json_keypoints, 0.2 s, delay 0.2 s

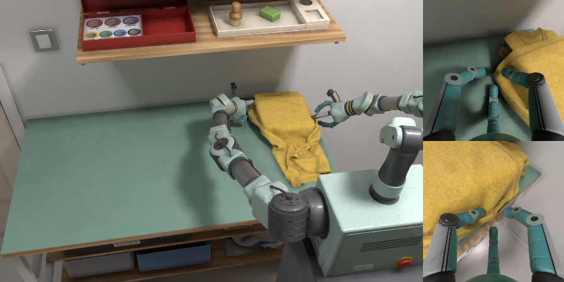R 723 -137 806, 51 55 -66, 44 -82 -35, 40, tips 0 -29 147, 24 14 147, -24 14 146. L 796 157 815, 58 -53 -62, -2 -77 64, 34, tips 0 25 147, 22 -13 146, -22 -13 147. Base. Camera -551 503 1993, 70 -11 -70, -14 -99 1
{"right": {"points": [662.0, -203.0, 885.0, 710.0, -111.7, 816.7, 736.6, -161.3, 795.5], "thumb": [0.0, -28.6, 146.6], "index": [24.2, 14.4, 146.8], "middle": [-23.7, 13.6, 146.1]}, "left": {"points": [726.4, 219.8, 889.7, 795.6, 135.9, 832.3, 796.6, 177.6, 797.9], "thumb": [0.0, 24.7, 146.6], "index": [21.5, -12.6, 146.3], "middle": [-22.1, -12.5, 146.6]}, "base": [0.0, 0.0, 0.000]}

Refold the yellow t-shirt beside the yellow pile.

{"right": {"points": [662.6, -203.0, 875.8, 710.5, -111.7, 807.5, 737.3, -161.6, 786.3], "thumb": [0.0, -29.0, 147.3], "index": [23.8, 14.4, 146.3], "middle": [-23.9, 13.8, 146.2]}, "left": {"points": [726.7, 219.9, 889.4, 795.9, 135.9, 832.1, 796.8, 177.8, 797.6], "thumb": [0.0, 24.9, 146.1], "index": [21.8, -12.9, 146.4], "middle": [-22.5, -12.2, 146.7]}}
